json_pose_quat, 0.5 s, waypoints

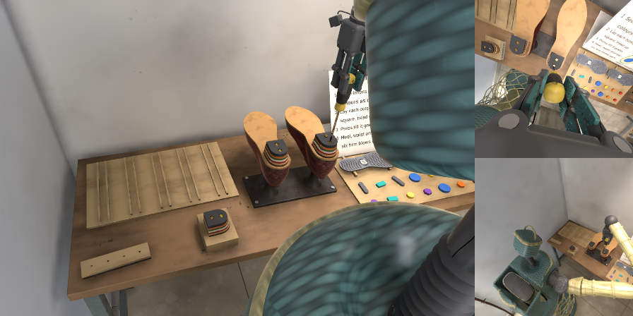R 568 -359 401, 0 0 -100, -4 -100 0, 30. Base. Camera 2 204 822, 66 -32 -67, -41 -91 3
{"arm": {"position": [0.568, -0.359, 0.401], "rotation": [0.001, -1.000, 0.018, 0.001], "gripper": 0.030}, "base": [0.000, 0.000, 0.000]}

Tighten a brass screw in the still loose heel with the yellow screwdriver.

{"arm": {"position": [0.568, -0.359, 0.397], "rotation": [0.001, -1.000, 0.005, 0.001], "gripper": 0.000}, "base": [0.001, 0.000, 0.000]}
